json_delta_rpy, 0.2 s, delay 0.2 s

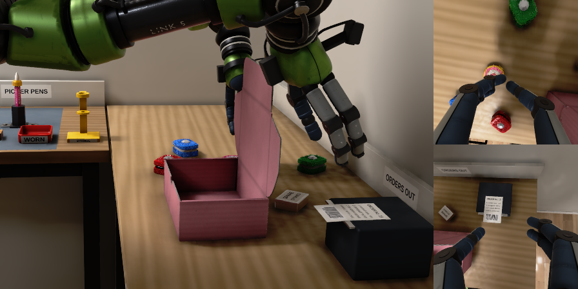R 569 -245 196, 44 7 -89, 14 -99 -1, 71, tips 0 -45 146, 12 44 147, -12 44 147. L 569 232 83, 11 4 -99, 2 -100 -4, 9, tips 0 9 146, 12 -8 147, -12 -25 147. Base. Camera 275 -1004 410, 19 94 -27, 98 -18 4

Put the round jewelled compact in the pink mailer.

{"left": {"position": {"x": -1.8, "y": 5.2, "z": -16.9}, "rotation": {"roll": 0.0, "pitch": -0.1, "yaw": 0.6}, "grip": 0.60, "thumb": {"thumb_x": 0.0, "thumb_y": 11.1, "thumb_z": -0.1}, "index": {"index_x": 0.0, "index_y": -12.9, "index_z": -0.2}, "middle": {"middle_x": 0.0, "middle_y": -11.8, "middle_z": 0.5}}}
